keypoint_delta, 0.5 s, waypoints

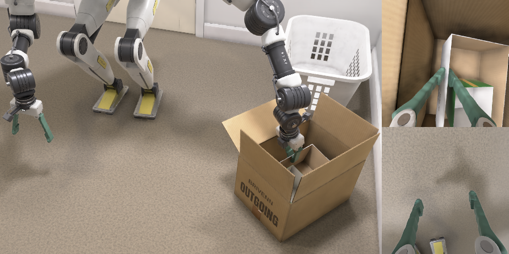R -599 983 1091, -12 99 2, -97 -12 19, 124. L 386 1041 1026, 27 95 17, 52 1 -86, 1. Camera 1176, 0 66 76, 100 0 0

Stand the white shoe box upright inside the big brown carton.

R500500500 L503534496498501503502501495
